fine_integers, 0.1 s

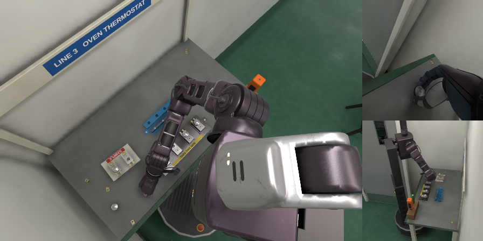R 250 32 835, 0 0 -100, 22 98 0, 21, tips 13 20 104, 20 53 106, 5 55 105, -8 34 55, -18 32 50. Base. Camera 186 53 1824, 1 -32 -95, -97 -23 6
24978,3227,83465,3466,31218,-26,2090,1256,2035,10440,2041,5309,10565,522,5463,10547,-840,3359,5526,-1806,3243,5013,0,0,0

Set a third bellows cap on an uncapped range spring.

24979,3222,83452,3466,31219,-24,347,1556,4635,9540,1841,4209,10165,522,4463,10047,-840,3359,5226,-1703,3242,4826,9,-3,1
